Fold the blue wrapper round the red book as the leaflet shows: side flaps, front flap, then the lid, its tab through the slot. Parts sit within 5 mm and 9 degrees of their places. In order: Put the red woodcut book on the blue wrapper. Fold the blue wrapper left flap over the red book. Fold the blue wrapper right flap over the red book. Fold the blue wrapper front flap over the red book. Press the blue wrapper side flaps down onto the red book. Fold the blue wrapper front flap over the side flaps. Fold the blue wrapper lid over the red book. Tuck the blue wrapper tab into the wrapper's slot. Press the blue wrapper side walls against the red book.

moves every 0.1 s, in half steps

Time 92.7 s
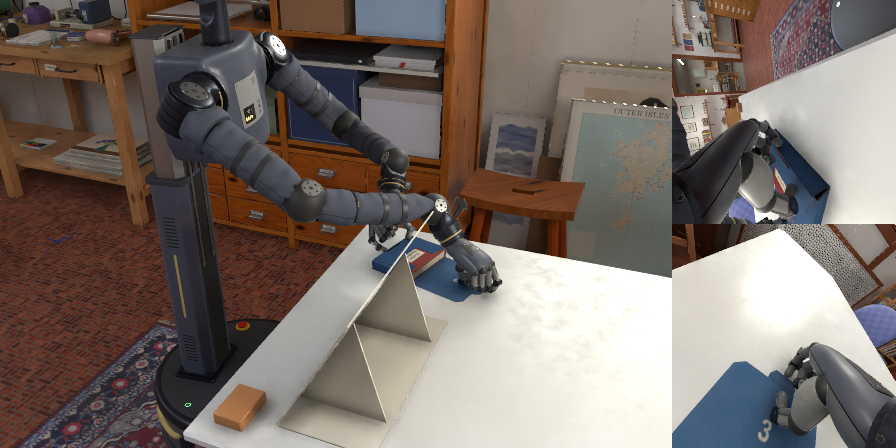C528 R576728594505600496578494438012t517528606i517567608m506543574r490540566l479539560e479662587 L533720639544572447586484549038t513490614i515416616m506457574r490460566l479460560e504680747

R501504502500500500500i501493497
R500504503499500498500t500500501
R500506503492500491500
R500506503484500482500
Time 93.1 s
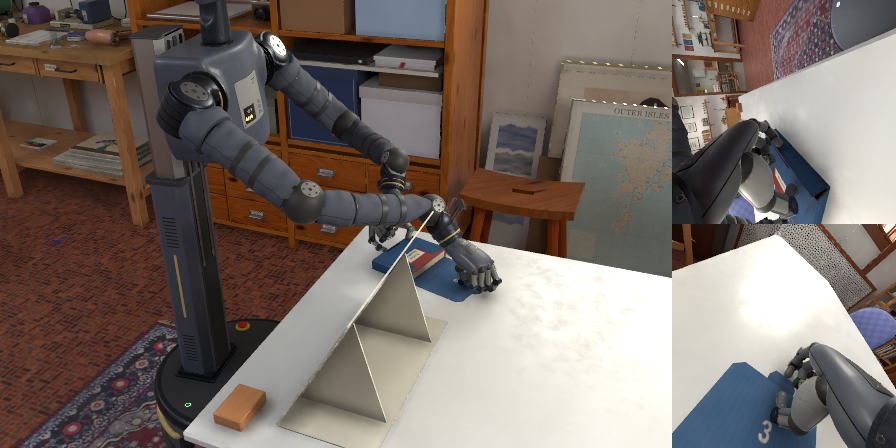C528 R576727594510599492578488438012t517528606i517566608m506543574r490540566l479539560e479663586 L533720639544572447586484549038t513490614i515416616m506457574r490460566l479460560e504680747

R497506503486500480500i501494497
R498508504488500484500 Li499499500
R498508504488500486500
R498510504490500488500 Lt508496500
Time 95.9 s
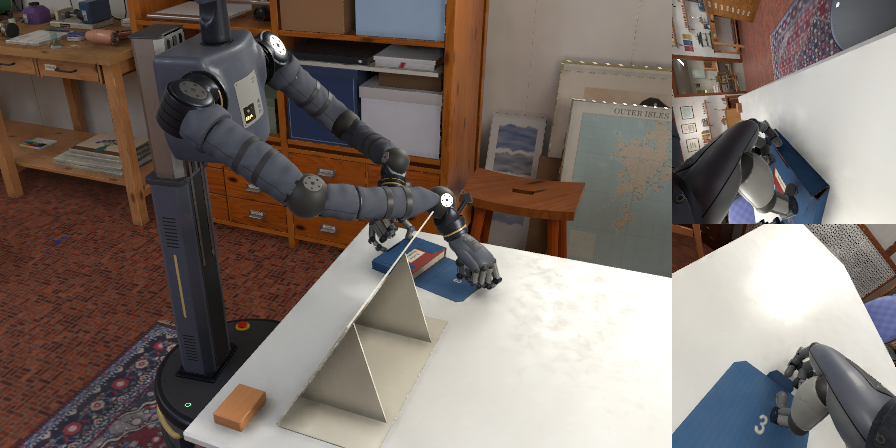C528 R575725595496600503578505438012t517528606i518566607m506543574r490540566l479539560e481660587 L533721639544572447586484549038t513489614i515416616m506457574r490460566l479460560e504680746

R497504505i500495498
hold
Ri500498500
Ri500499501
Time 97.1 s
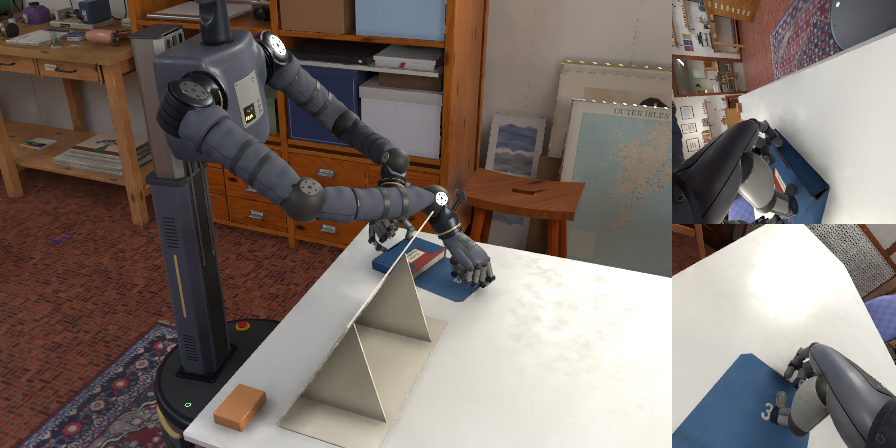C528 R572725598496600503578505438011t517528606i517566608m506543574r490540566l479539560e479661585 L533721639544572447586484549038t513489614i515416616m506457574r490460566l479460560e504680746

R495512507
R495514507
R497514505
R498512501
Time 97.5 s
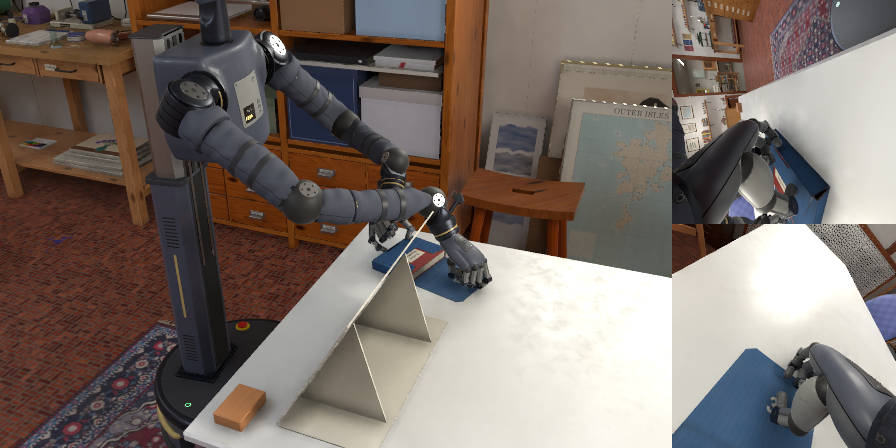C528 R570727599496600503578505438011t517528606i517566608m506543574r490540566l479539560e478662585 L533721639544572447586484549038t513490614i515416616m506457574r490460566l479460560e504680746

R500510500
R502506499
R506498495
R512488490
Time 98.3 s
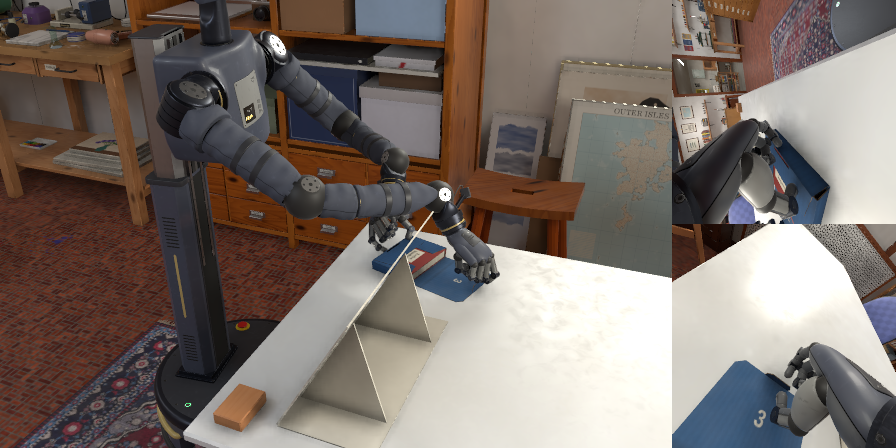C528 R574722596496600503578505438012t517528606i517566607m506543574r490540566l479539560e480659585 L533721639544572447586484549038t513490614i515416616m506457574r490460566l479460560e504680746

Li500501500
hold
hold
hold
R502504496
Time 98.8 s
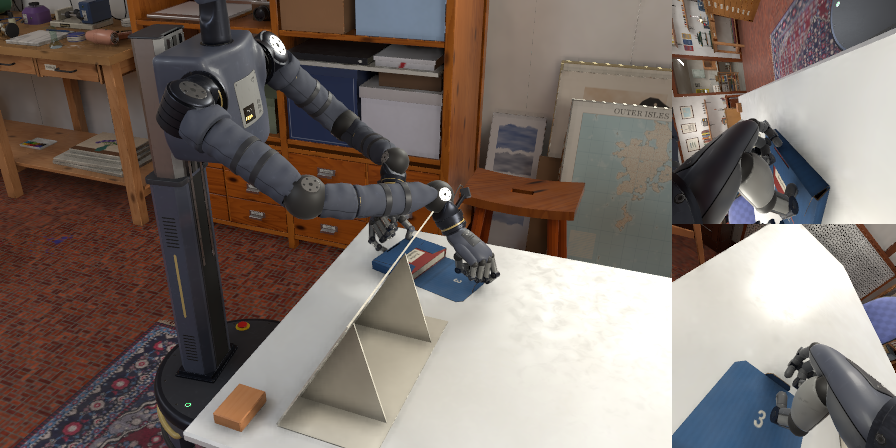C528 R574722596496600503578505438012t517528606i517566607m506543574r490540566l479539560e480659585 L533721639544572447585484549038t513490614i515416616m506457574r490460566l479460560e504680746

R492502478500502500500
R483504462501504502500
R478516459501506502500e481498466
R477530467500506500500 Lt508497501
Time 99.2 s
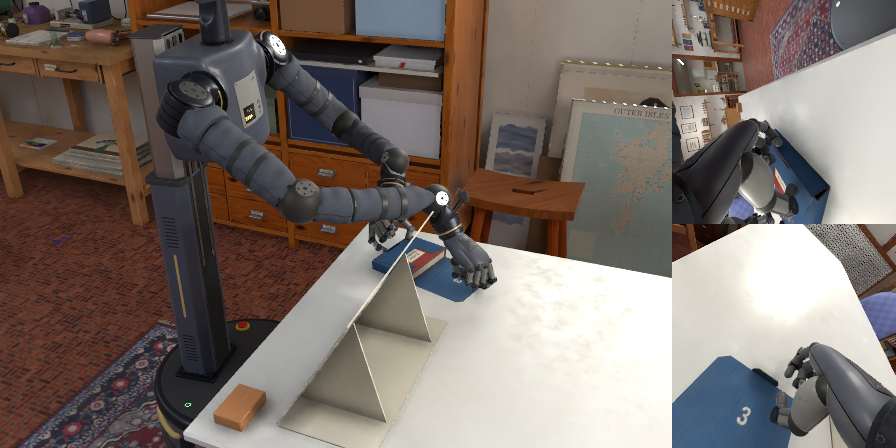C528 R570723590496600504576505436012t517528606i517566607m506543574r490540566l479539560e477660580 L533721639544572447585484549038t514490614i515416616m506457574r490460566l479460560e504680746

R486534480
R496532493
R497520503
R491512508
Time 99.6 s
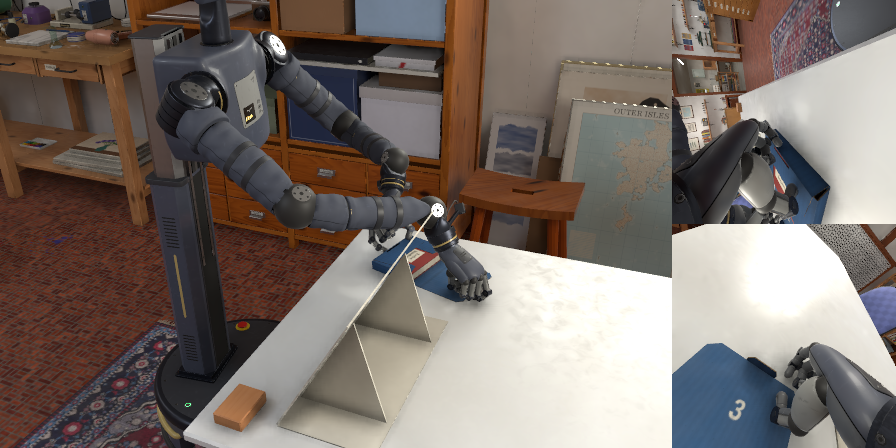C528 R568728588496600504575505435012t517528606i517566607m506543574r490540566l479539560e475662579 L533721639544572447585484549038t513490614i515416616m506457574r490460566l479460560e504680746

R491506508 Li500500499
R494504508
R497506505
Li500500501
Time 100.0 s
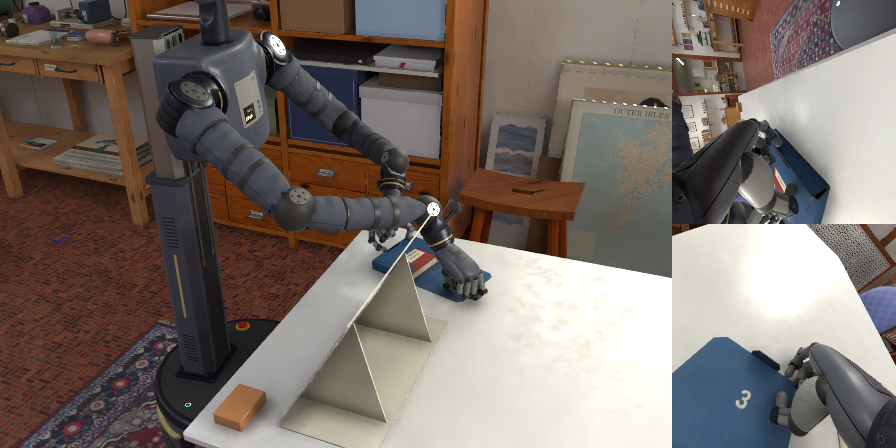C528 R566728589497600503575505435012t517528606i517567607m506543574r490540566l479539560e474663578 L533720639544572447585484550038t514489614i515416615m506457574r490460566l479460560e504680746

hold
Ri500498501
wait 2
R500494500
R498480501i500498500
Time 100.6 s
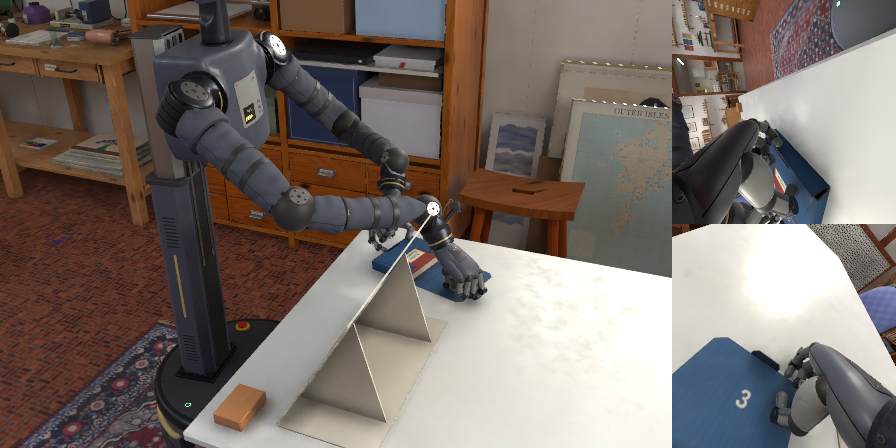C528 R566727589496600503575505435012t517528606i517567609m506543574r490540566l479539560e474662578 L533720639544572447585484550038t514490614i515416616m506457574r490460566l479460560e504680746

R498472501
R495472504i501497499
R494470505 Li499499500
R491470508i501496498
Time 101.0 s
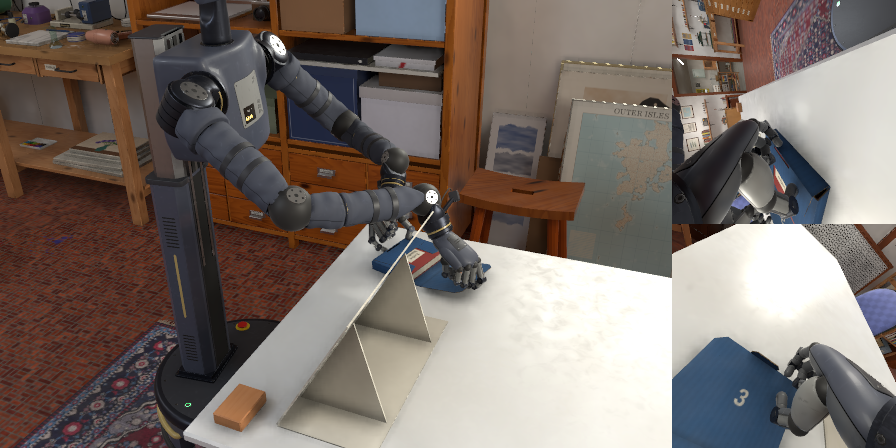C528 R565720590497600503575505435013t517528606i517568609m506543574r490540566l479539560e473660575 L533720639544572447585484549038t514490614i515416616m506457574r490460566l479460560e504680746

R489470512i500495498
R486470515
R483470517i501494497e497484484
R479474518e497484484
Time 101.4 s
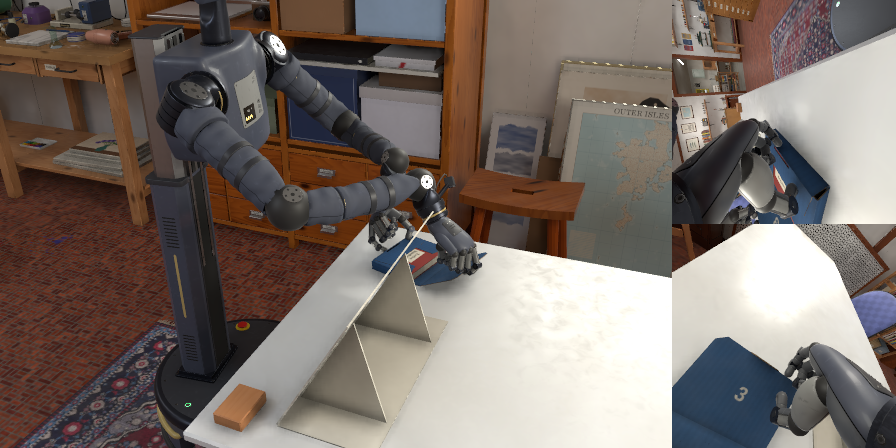C528 R562713592497600503575504434013t517528606i517568609m506543574r490540566l479539560e472658572 L533720639544572447585484549038t513489614i515416616m506457574r490460566l479460560e504680746

R475476524500500503500i501494498
R475480524
R485490516501500502500
hold
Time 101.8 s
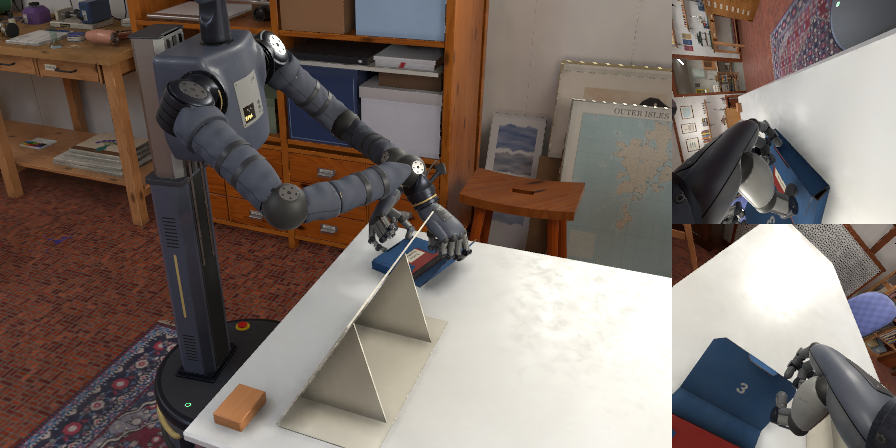C528 R557706596497600503575505434011t517528606i518564606m506543574r490540566l479539560e470657569 L533721639544572447585484549038t513489614i515416616m506457574r490460566l479460560e504680746

Li500500501
Ri500498501
R503510500t499495500i499503501
R513510491498492501500t498487502i498514501
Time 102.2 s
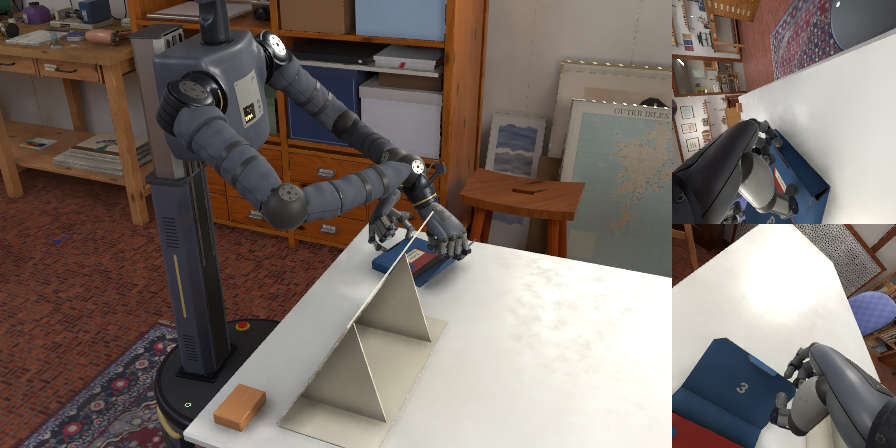C528 R557706596496600503576505435014t517526606i517566607m506543574r490540566l479539560e470657569 L533720639544572447586484549038t513490615i515416616m506457574r490460566l479460560e504680746

R528510481497484503500t497484509i496526514
R539506472496478501500t498482515i497532517 Li499499500
R545506469496476501500t500475515i500526513
R545510469496476501500t501476508i501514503
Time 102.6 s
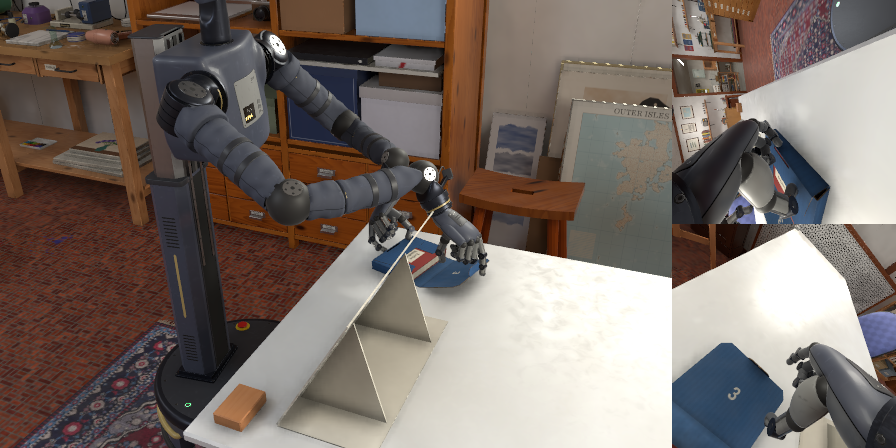C528 R565707590494600499585505448060t515498624i514603624m506543574r490540566l479539560e473655570 L533720639544572447586484549038t513489615i515416616m506457574r490460566l479460560e504680746

R546510471494476500500i501505500
R546512471494476500500t500494498 Lt508497500
R546514474496476501500
R546518474496474501500t499499500
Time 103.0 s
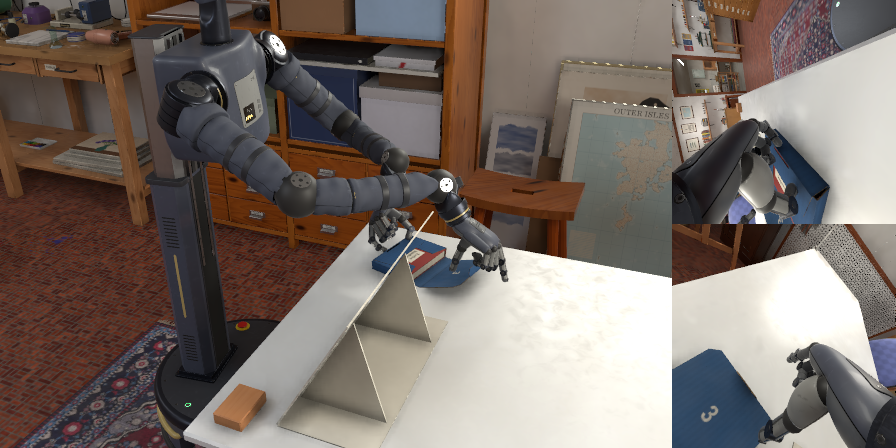C528 R575709584494600494594504465071t516488623i515605624m506543574r490540566l479539560e477653574 L533721639544572447586484549038t513489614i515416616m506457574r490460566l479460560e504680746

R547522475494474500500
R541530478494476500500
R535534483494478500500
R523540490497480500500 Lt508498501
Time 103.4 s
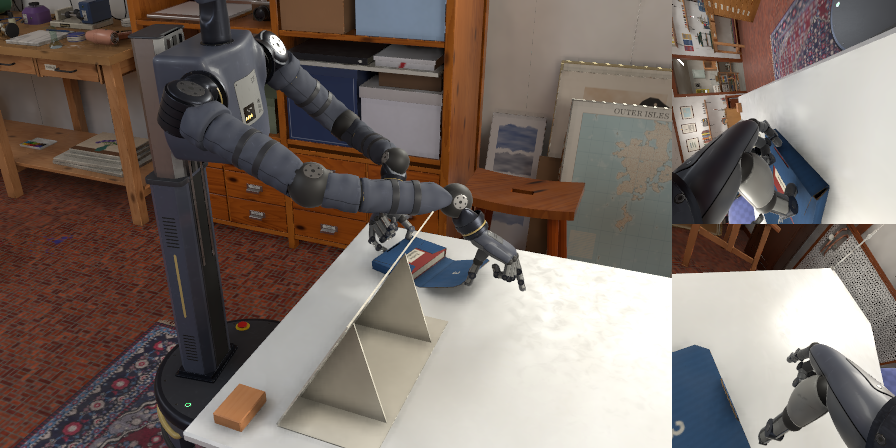C528 R583715580495599489598503482072t515488623i515605624m506543574r490540566l479539560e483651582 L533721639544572447586484549038t513489614i515416616m506457574r490460566l479460560e504680746

R511542498497484500500
R503540503 Li500500501
R497532505
R489516512500500500500
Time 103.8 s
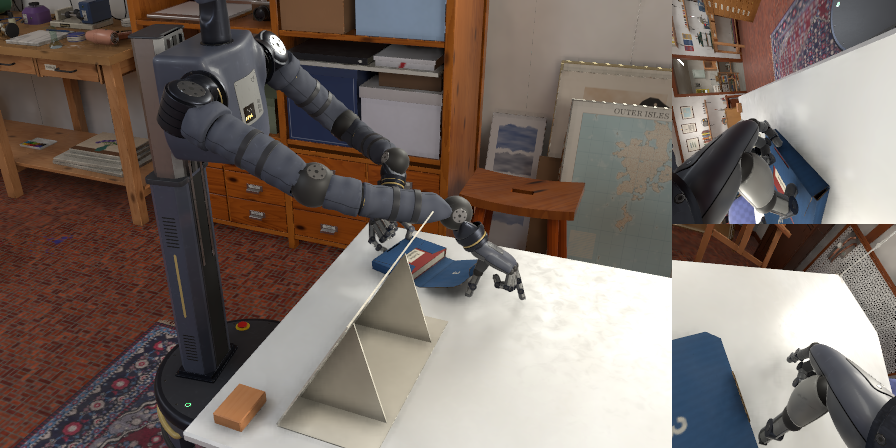C528 R583721581495599488599503487072t515488623i515605624m506543574r490540566l479539560e484653587 L533721639544572447586484549038t513490614i515416616m506457574r490460566l479460560e504680746

R482502516501500504500
R480492517502500511500 Li499500500
R483486514503502521500
R485484516504504526500
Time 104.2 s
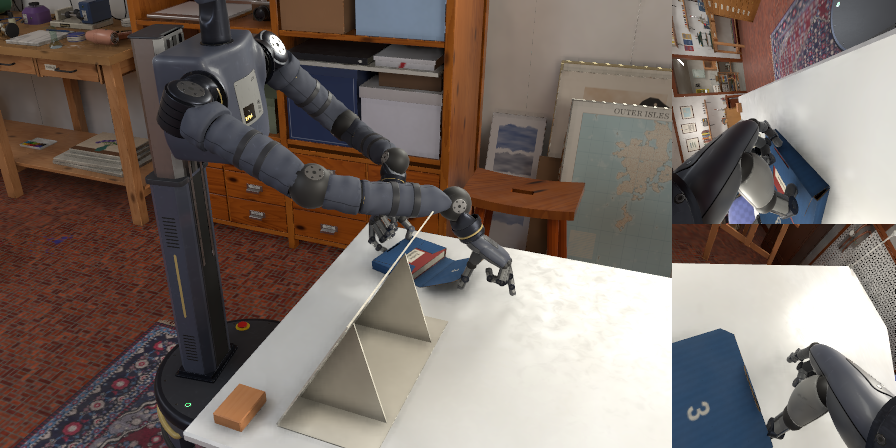C528 R578718584484598490598514487070t513490623i515605624m506543574r490540566l479539560e483653584 L533721639544572447586484549038t513490614i515416616m506457574r490460566l479460560e504680746

R484486519502504527500t502497499
R483486517502504527500 Li500500499
R483484514504502523500t502498500
R491490508502502514500
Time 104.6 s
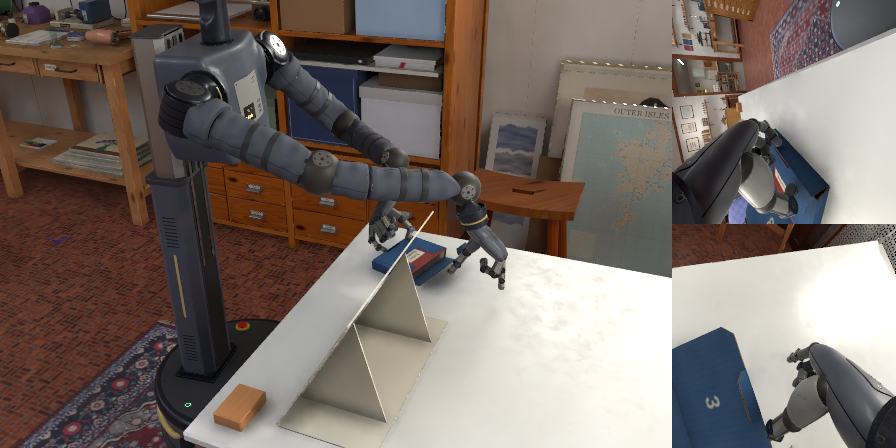C528 R574714588468595492594530485072t515487623i515605624m506543574r490540566l479539560e488648590 L533721639544572447585484549038t513489614i515416615m506457574r490460566l479460560e504680746

Li500501500
Rt500501500
hold
hold
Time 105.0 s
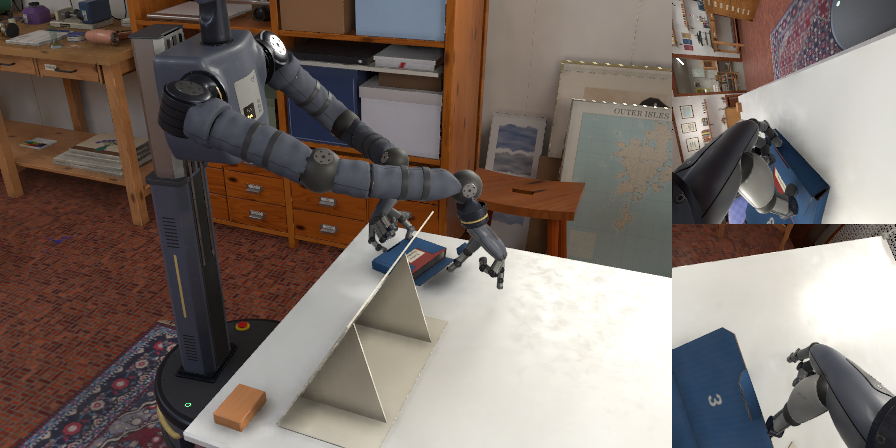C528 R573714588466594492593533485072t515487623i515605624m506543574r490540566l479539560e489647591 L533721639544572447585484550038t513490614i515416615m506457574r490460566l479460560e504680746

Li500501501
hold
hold
hold
hold
hold
hold
hold
Lt509497500
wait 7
Li499500500
hold
Rt500500499
Rt500499499
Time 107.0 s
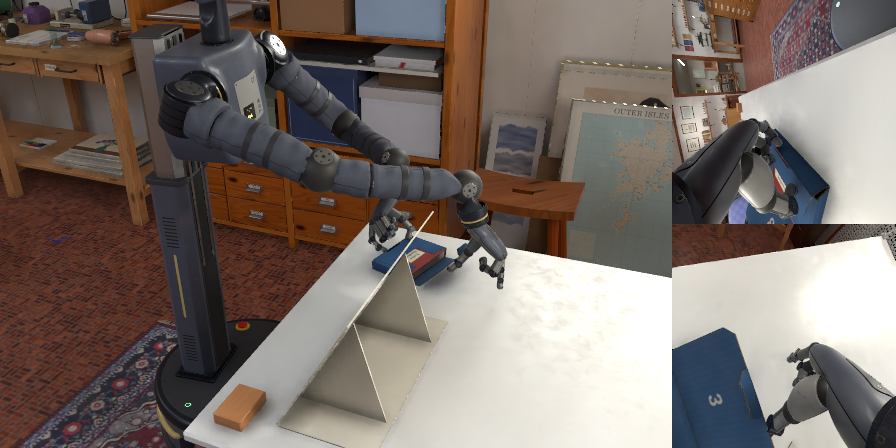C528 R573714588466594492593532485072t515488622i515605624m506543574r490540566l479539560e489647591 L533721639544572447586484549038t513489614i515416616m506457574r490460566l479460560e504680746

Rt500499500
Rt500500501 Li500501500
hold
hold
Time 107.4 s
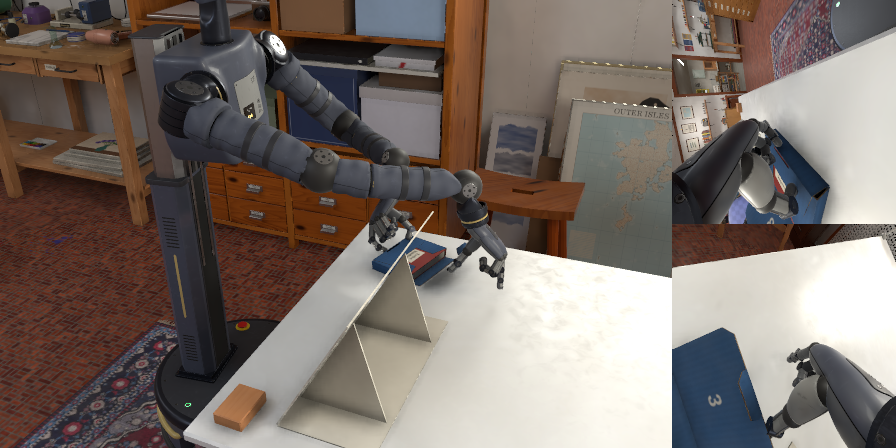C528 R573714588466594492593532484071t515488623i515605624m506543574r490540566l479539560e489647591 L533721639544572447586484549038t513489614i515416616m506457574r490460566l479460560e504680746

hold
R489490515504512507500t500503501i500494502
R473478533509526513500t500511501i500490502e497486479
R462474545509530511500t500512501i500492501
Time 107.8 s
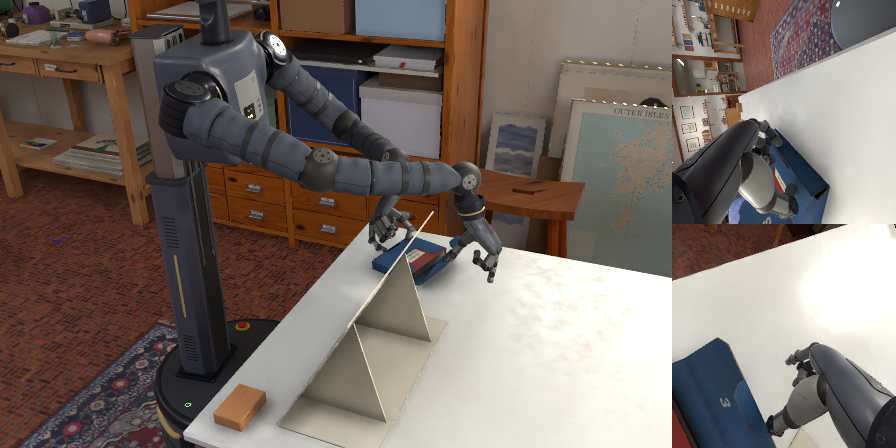C528 R570711592461592499590537477064t515492624i515600625m506543574r490540566l479539560e488646589 L533721639544572447586484549038t513489614i515416616m506457574r490460566l479460560e504680746

R452480552508528506500t500505500i500495500
R445492555508528503500t500503500i500497500 Lt508498501
R445506555507530502500t501503500i500496500
R453522553507530502500t501514501i500486501m500500498r500500498l500500498
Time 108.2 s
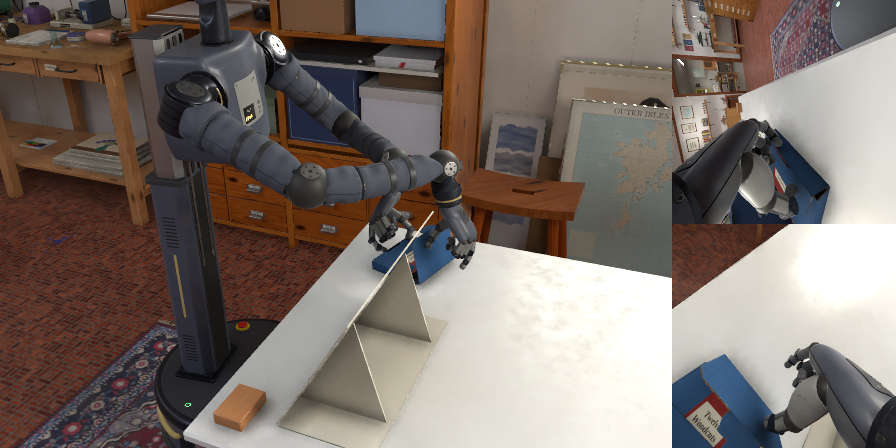C528 R559708605461591512582541460052t514502625i515593626m506543574r490540566l479539560e482650580 L533721639544572447586484549038t513490614i515416616m506457574r490460566l479460560e504680746

R464532547507528502500t502525499i501475500m500500497r500500497l500500497 Lt508497501
R474538538506528500500t501497500i500502500m500500501r500500501l500500501
R485540529506528500500t501487499i500511499m500500502r500500502l500500502
R491536521508522503500t500479499l500500502
